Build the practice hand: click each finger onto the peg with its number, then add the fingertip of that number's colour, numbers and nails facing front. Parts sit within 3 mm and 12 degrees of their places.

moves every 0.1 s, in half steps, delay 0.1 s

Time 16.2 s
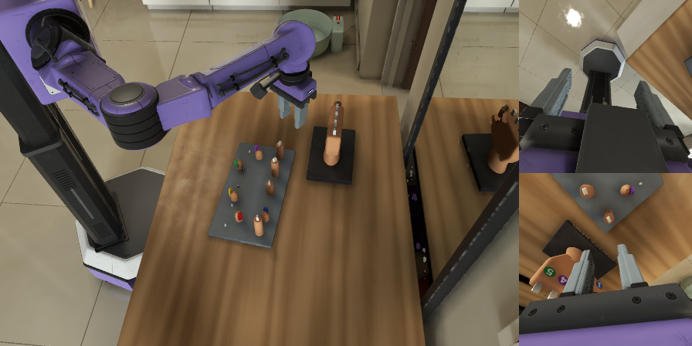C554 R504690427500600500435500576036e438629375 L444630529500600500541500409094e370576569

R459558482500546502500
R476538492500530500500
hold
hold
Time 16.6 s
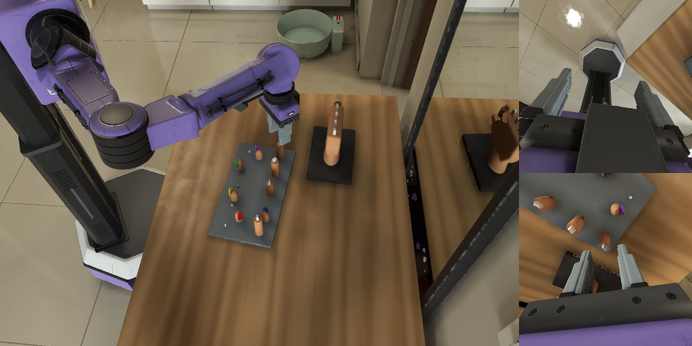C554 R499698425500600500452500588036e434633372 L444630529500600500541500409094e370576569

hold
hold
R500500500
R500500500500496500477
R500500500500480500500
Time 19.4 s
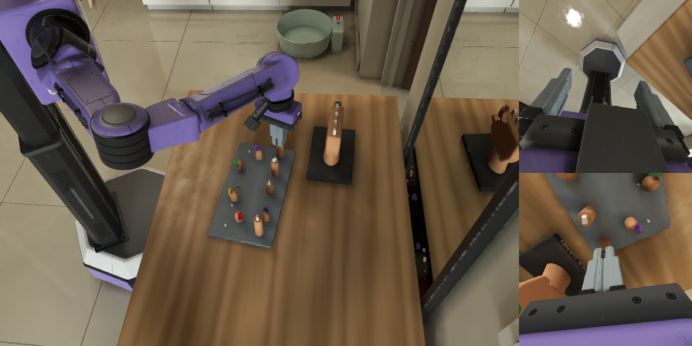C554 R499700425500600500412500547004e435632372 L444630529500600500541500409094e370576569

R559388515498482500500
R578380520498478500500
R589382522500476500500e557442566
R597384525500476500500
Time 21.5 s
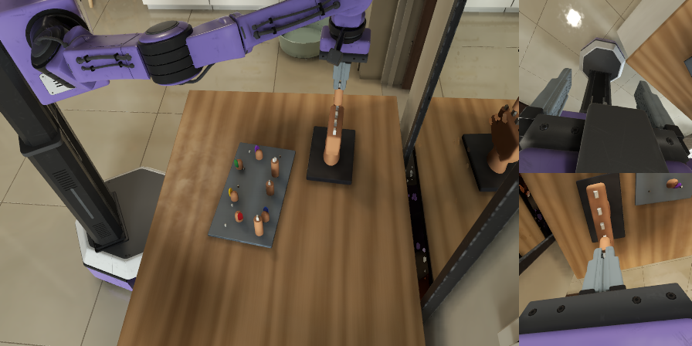C554 R533667433500600500402500518004e455616402 L444630529500600500541500409094e370576569

R500518502
R500516500
R500514500
R500512500
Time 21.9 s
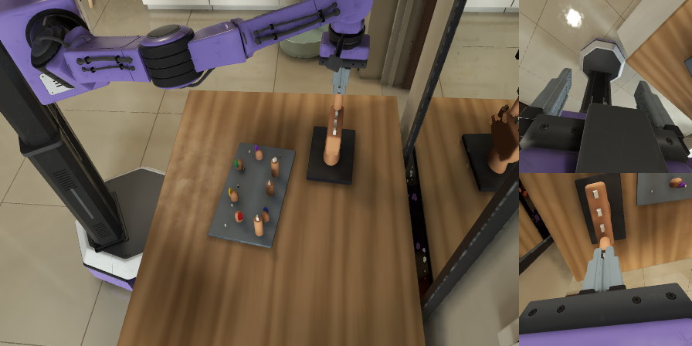C554 R533669433500600500402500517004e455617402 L444630529500600500541500409094e370576569

hold
hold
hold
hold
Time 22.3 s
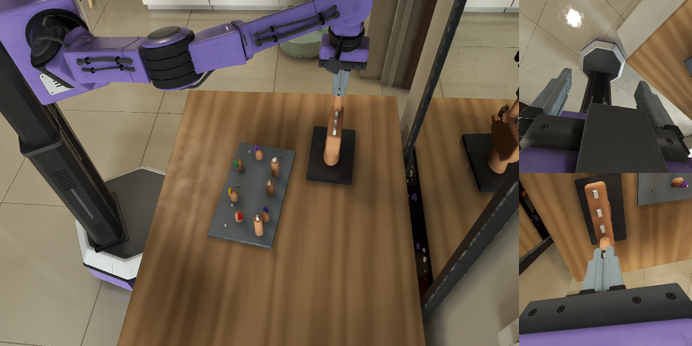C554 R533670433500600500402500517004e455617402 L444630529500600500541500409094e370576569

R500508500
R500514500
R500518498
R500522498
R500528498
R500530500
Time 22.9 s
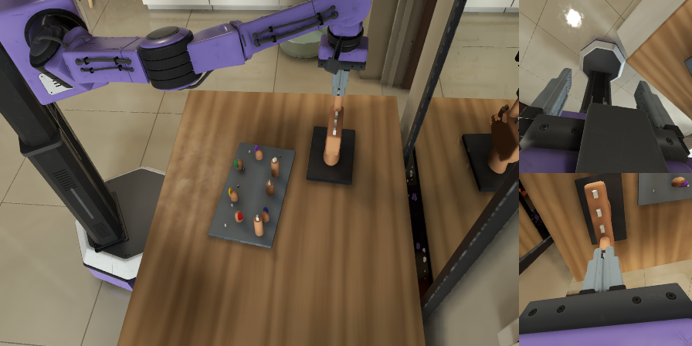C554 R533670433501600500402501518004e455618401 L443630529500600500541500409094e370576569

hold
R498530500501500504500
hold
hold
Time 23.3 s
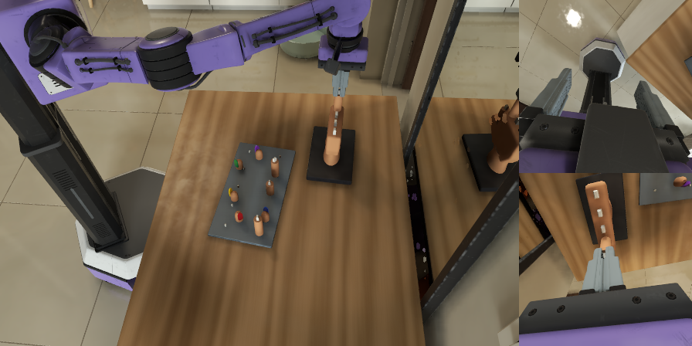C554 R533670433502600500402502518004e455618401 L443630529500600500541500409094e370576569

R498522500
R498514500
R498506500
R498498500
R498496500
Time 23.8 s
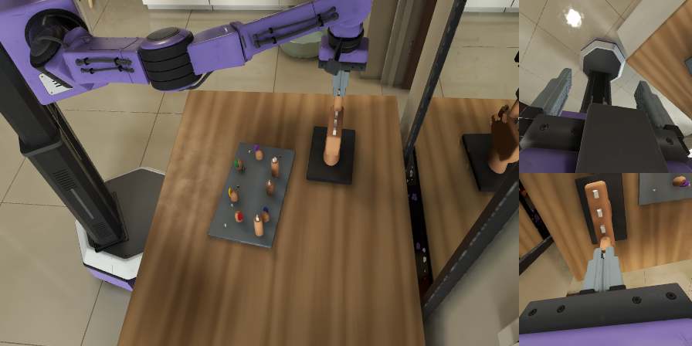C554 R533670433501600500402501518004e455618401 L444630529500600500541500409094e370576569

hold
hold
hold
R498496500500500500526
hold
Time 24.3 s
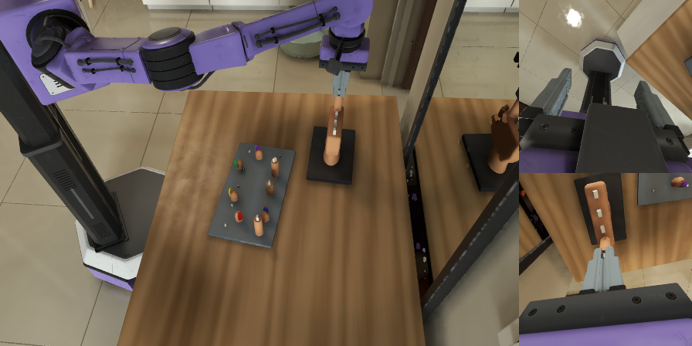C554 R533670433500600500402500517009e455618401 L444630529500600500541500409094e370576569

hold
hold
R500498500
R497480496
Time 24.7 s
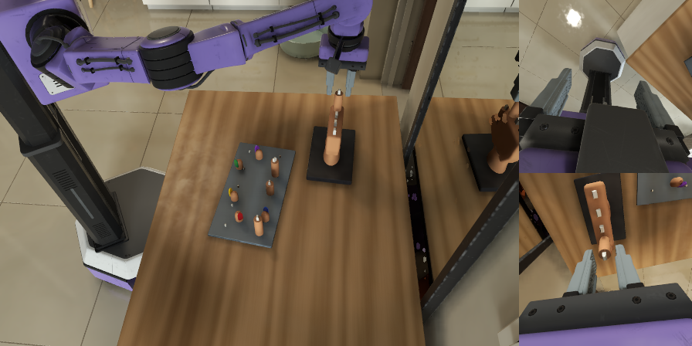C554 R533670433500600500402500517030e455617401 L444630529500600500541500409094e370576569

R491460491500500500506
R465456471
R437470449500498500500
R416502430
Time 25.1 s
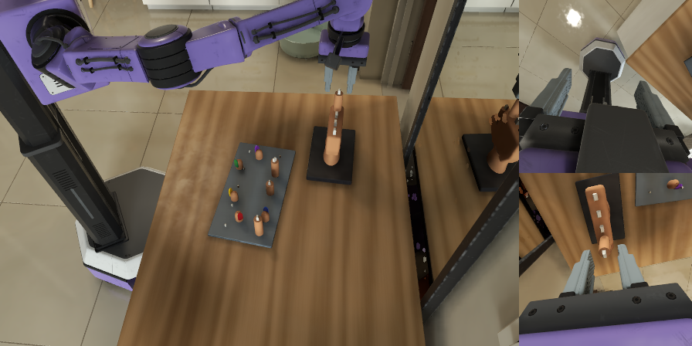C554 R531665431500600500402500518036e452615397 L444630529500600500541500409094e370576569

R409532421
R407556422
R409570425500498502500
R410578429
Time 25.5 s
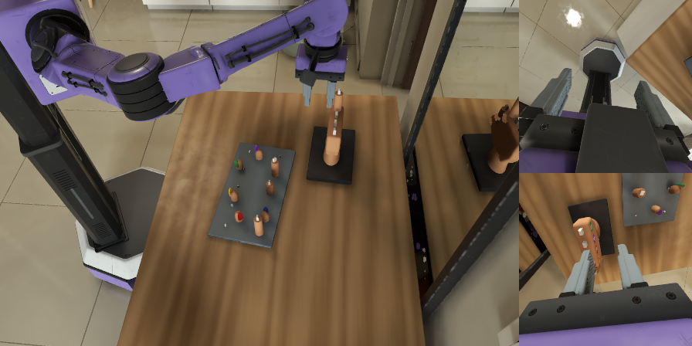C554 R517669419501600500401501517036e441622379 L444630529500600500541500409094e370576569

R412584431
R414588433
R419590436500498500500
R426590441
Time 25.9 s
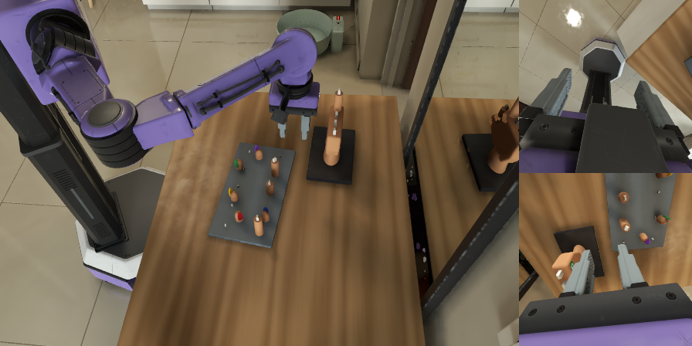C554 R504682408500600500401500516036e428636368 L444630529500600500541500409094e370576569

R435584448
R449572459498498502500
R465558473
R479536485
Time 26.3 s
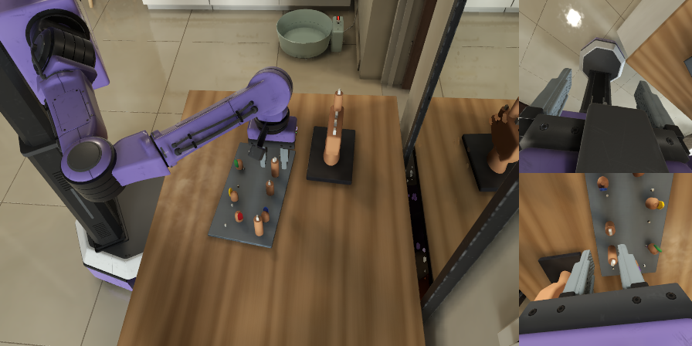C554 R494694399500600500401500515036e418647363 L444630529500600500541500409094e370576569

R491520493
R496508499500500500500
R500502500
hold
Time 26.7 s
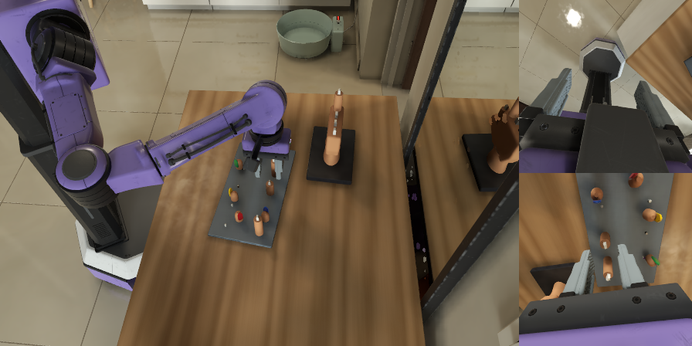C554 R493698398500600500401500515036e417648363 L444630529500600500541500409094e370576569

hold
R500518498500500500477
R500536498e500498500
R500548498
R500544498
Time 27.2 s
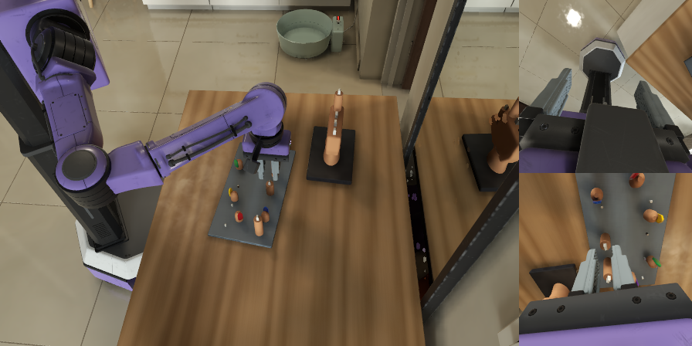C554 R493701398500600500401500515013e416648363 L444630529500600500541500409094e370576569

R500534500
R500522500
hold
R500506500
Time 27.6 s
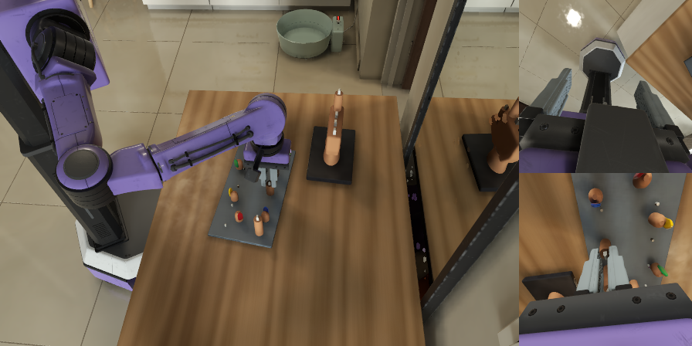C554 R493706398500600500401500515013e416648363 L444630529500600500541500409094e370576569

hold
hold
hold
R498500500500500500487
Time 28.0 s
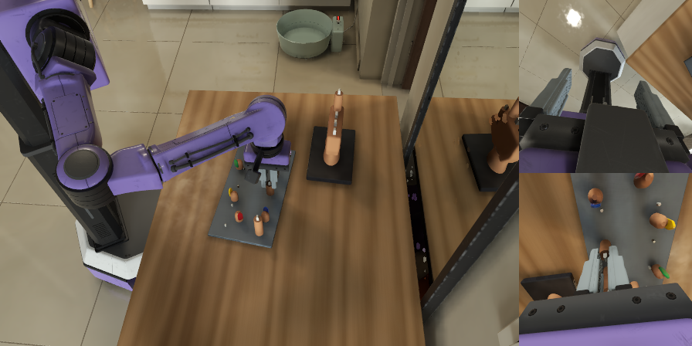C554 R493707398500600500401500515013e416648363 L444630529500600500541500409094e370576569

hold
hold
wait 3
R500488500
R502474502
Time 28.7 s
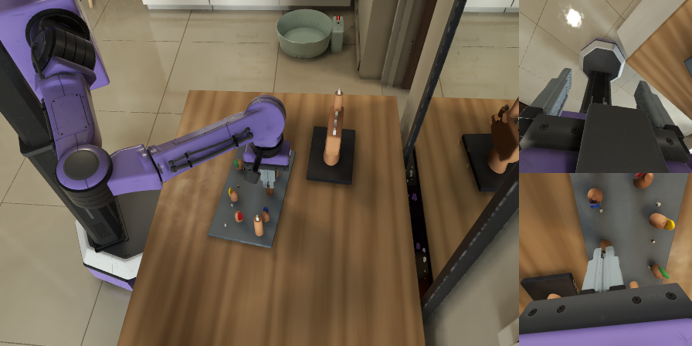C554 R493707398500600500401500515004e416648363 L444630529500600500541500409094e370576569

R507448503
R515428508
R533406515500502500500
R550392522
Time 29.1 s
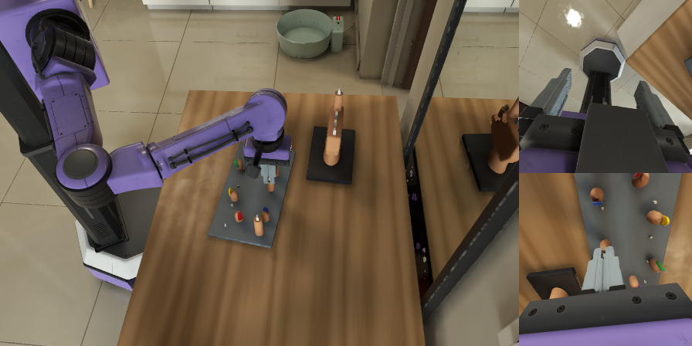C554 R494697399500600500401500515004e418646363 L444630529500600500541500409094e370576569

R567384530
R578382534
R585384537500502500500
R587386539
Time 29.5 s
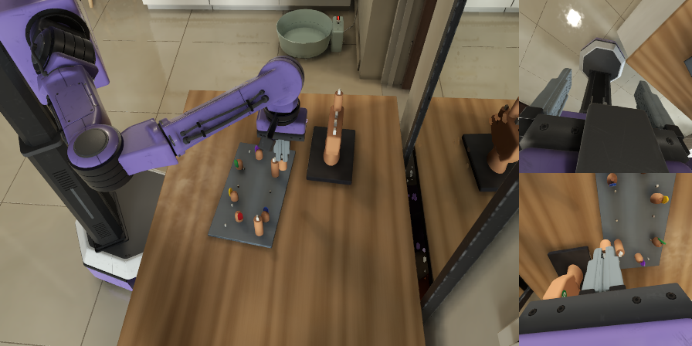C554 R504682403499600500401499516004e430633369 L444630529500600500541500409094e370576569

R591390540
R592396542500502498500
R589408541
R583420538
